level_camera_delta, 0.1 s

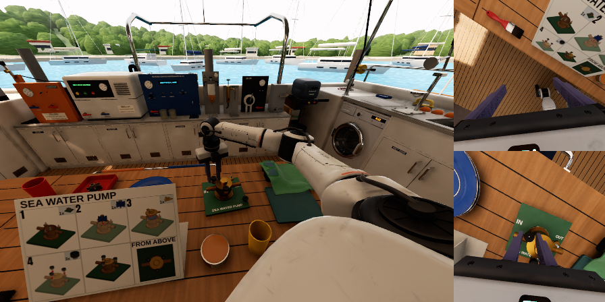R -61 489 527, 0 100 0, 90 0 44, 35. L -468 285 0, 0 100 0, 69 0 72, 128. Base. Head -46 33. Camera 595, 0 54 84, 100 0 0

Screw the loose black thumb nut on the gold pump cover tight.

R500500500500501500465 L500500500
